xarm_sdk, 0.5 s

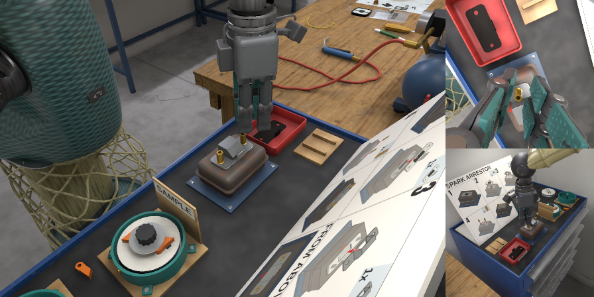R 716 -114 113, 1 0 -100, 59 -81 0, 20. Camera 894 -516 438, -38 64 -67, 88 47 -5
arm.set_servo_cartesian([716.4, -114.1, 112.6, 180.0, -0.5, 36.3])
arm.set_gripper_position(154)

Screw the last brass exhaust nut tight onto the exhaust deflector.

arm.set_servo_cartesian([636.5, -99.2, 169.0, 180.0, -0.4, 36.3])
arm.set_gripper_position(376)
